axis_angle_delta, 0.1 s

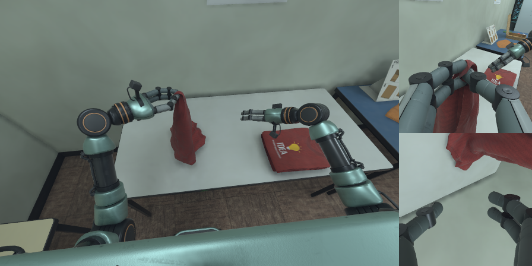R 552 -270 362, 55 54 -64, -17 82 54, 60, tips 0 -39 146, 12 38 146, -12 38 146. L 525 33 532, 52 -84 -17, -85 -53 0, 0, tips 0 3 146, 12 -7 147, -12 -5 147. Base. Head -6 54. Camera 126 -9 879, 58 -6 -81, -10 -100 0

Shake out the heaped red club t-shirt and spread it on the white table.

right position: 0.1 -0.1 -0.1; rotation: 0.13 0.89 -0.44 0.1; gripper: 6.0; thumb: 0.0 0.0 0.0; index: 0.0 0.0 0.0; middle: 0.0 0.0 0.0
left position: 0.1 -0.1 0.0; rotation: -0.74 -0.16 0.66 0.1; thumb: 0.0 -3.1 -2.2; index: 0.0 2.6 -1.5; middle: 0.0 2.4 -1.4
base: -4.2 -2.9 -0.2
